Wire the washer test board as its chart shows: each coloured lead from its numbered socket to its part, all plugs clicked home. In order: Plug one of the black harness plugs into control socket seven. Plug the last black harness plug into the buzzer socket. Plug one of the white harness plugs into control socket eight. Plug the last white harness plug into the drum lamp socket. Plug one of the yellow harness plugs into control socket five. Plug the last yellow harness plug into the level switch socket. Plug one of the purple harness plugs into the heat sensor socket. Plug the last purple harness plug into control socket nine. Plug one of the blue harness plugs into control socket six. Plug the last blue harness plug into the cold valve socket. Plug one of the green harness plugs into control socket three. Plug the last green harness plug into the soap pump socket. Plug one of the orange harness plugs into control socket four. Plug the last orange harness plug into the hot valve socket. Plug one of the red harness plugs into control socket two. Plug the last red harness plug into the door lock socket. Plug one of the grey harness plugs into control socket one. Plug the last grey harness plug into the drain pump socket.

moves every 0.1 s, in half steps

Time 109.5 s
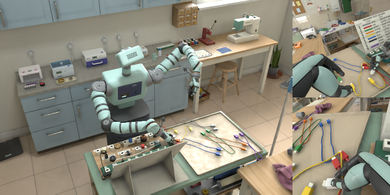C533 R535823618550559564548543424004t514525605i515548606m505536561e428795620 L568768669455587480459500591015t512480604i513441605m506464562e564729771

Rt499492499i497517498m500501502
Rt500497500i497511498
Rt499500500m500501502
R496498499t500501500m500502502
R489490491i499503500m500502503
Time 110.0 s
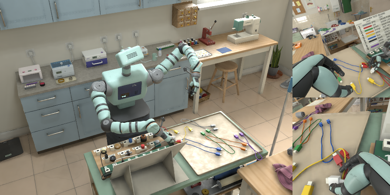C533 R535823618550559564548542423018t513519604i512563604m505536562e427795620 L568768669455587480459500591015t512480604i513441605m506464562e564729771

R480480484i499501500
R472468478i499500501m499500500
R470466479i499498501m500499499
R475474486i500496501
R486484492i501495501m500500499
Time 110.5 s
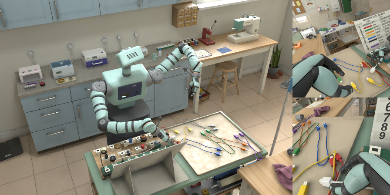C533 R529817613550559564548543424018t513519604i512563605m505536563e422792617 L568768668455587480459500591015t512480604i513441605m506464562e564729772

hold
Ri501497500
hold
hold
R499472502499496504500
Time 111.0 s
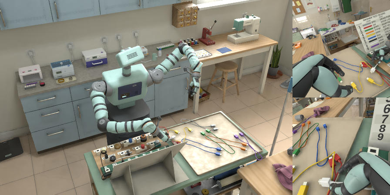C533 R529817613550558564548543424016t513519604i513559605m505537562e422792617 L568768668455587480459500591015t512480604i513441605m506464562e564729771

R502452501498494509500
R507456501494488518500
R513468500488482529500
R516472500486478535500
R518474499483476535500
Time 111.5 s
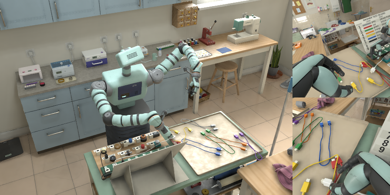C533 R531808612527571565549548427016t513519604i513559605m505537562e435778618 L568768668455587480459500591015t512480604i513441605m506464562e564729771

R520474500480474532500
R518476504478474531500
R511494509479478527500
R507518513481482521500
R503534515487488513500
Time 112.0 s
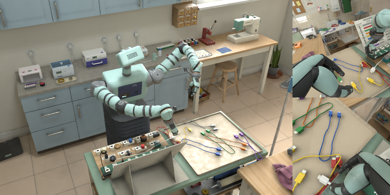C533 R534806613495584554551549430016t513519604i513559605m505537562e454766629 L568768669455587480459500591015t512480604i513441605m506464562e564729771

R496540515
R494526511
hold
hold
hold
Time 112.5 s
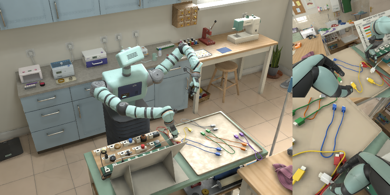C533 R535813615489585551552548430016t513519604i513559605m505537562e454770629 L568768668455587480459500591015t512480604i513441605m506464562e564729771

hold
R497508508489498491500t500502500i500498500
R496518515478496483500i500497500
R494522518476496479500t500507499i500493499m500500498
R495522519478496480500t500501500i500499500m501500500
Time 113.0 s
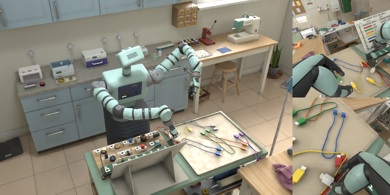C533 R535816617496591541557536426013t513521604i513557605m505537562e447773624 L568768668455587480459500591015t512480604i513441605m506464562e564729771

R496524518487496487500m500500501
R499524514495498496500
R500520510
R498512506
R495504503
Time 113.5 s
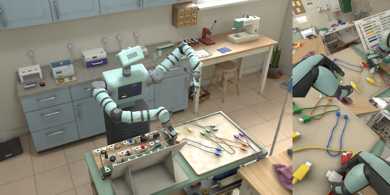C533 R535823620502594533561525425012t513522604i513557605m505537563e444778623 L568768668455587480459500591015t512480604i513441605m506464562e564729771

hold
hold
Rt500502500i500498500
Rt500504500i500495500
Rt500504500
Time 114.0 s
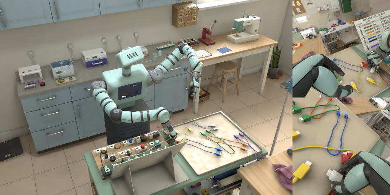C533 R535823620502594533561525425009t513524604i513554605m505537563e444778623 L568768668455587480459500591015t512480604i513441605m506464562e564729771

Rt500504500i500495500
Rt500504500i500495500
Rt500504500i501495500
Rt500501499i500497499
Rt500506498i501493497m500500498
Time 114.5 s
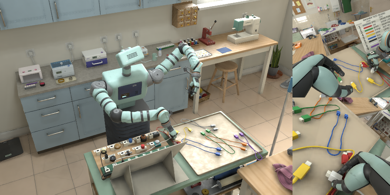C533 R535823620502594533561525425005t513526604i513550606m505537563e444778623 L568768668455587480459500591015t512480604i513441605m506464562e564729771

Rt501511497i502490496m500500497
Rt501512496i502490496
Rt501513496m500500497
R499492502t501512496i501490496
R499486502i501489496m500500497
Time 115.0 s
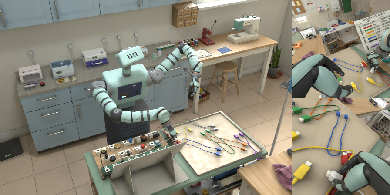C533 R535822620502594533561525425003t513528604i514549605m505537558e444778623 L568768668455587480459500591015t512480604i513441605m506464562e564729771

R497476500
R496468502
R496466502m500500498
R497468500
R497480500
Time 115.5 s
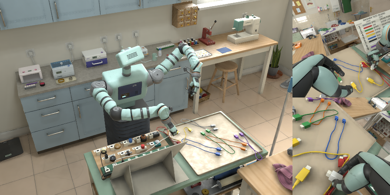C533 R535815620502594533561525425003t513528604i513549605m505537555e444774622 L568768668455587480459500591015t512480604i513441605m506464562e564729771

Rm500500498
hold
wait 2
R498496503
R496482502t502517494i503484494m500501499
R494456501t502519493i503482493
